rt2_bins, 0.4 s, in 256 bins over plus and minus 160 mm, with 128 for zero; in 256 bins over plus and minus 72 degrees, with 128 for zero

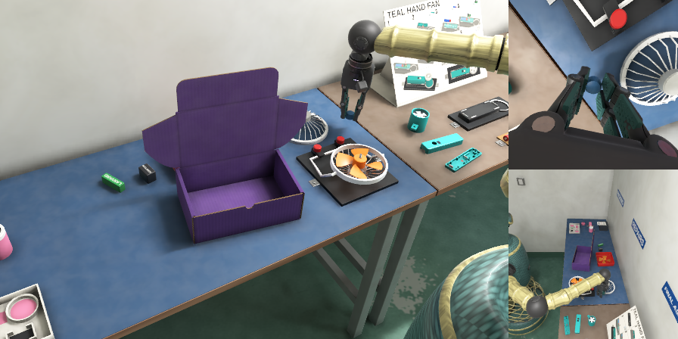R 832 -299 75, -1 -1 -100, 72 69 -1, 23. Camera -84 554 905, 65 -38 -66, -48 -88 4

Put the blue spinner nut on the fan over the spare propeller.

0 66 166 164 129 128 199 215
